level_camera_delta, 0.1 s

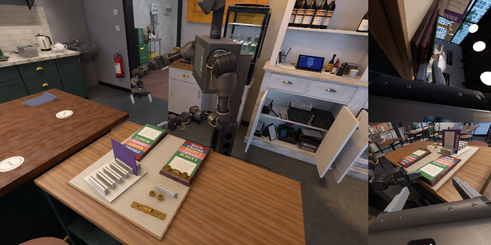R -259 542 1128, 35 35 -87, -92 -4 -39, 110. L -124 644 972, -85 8 -52, -4 -100 -8, 13. Base. Camera 1546, 3 52 85, 100 -6 0

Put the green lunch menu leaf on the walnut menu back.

R500500500 L513499508500500500500 B500500500
